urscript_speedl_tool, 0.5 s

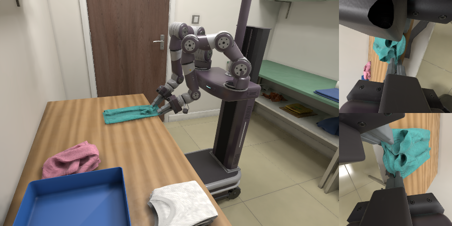R -66 530 1136, -61 69 -40, -65 -72 -25, 5. L -27 531 1048, -86 49 -17, 46 87 19, 7. Base. Camera 1326, 2 45 89, 100 -5 0

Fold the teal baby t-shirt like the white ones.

speedl(in_tool([0.003, 0.033, -0.022, 0.00, 0.03, -0.01]), a=5) # right
rq_move(255) # right
speedl(in_tool([0.002, -0.040, -0.010, -0.15, 0.02, -0.02]), a=5) # left
rq_move(240) # left
set_base([0.000, 0.000, 0.000])
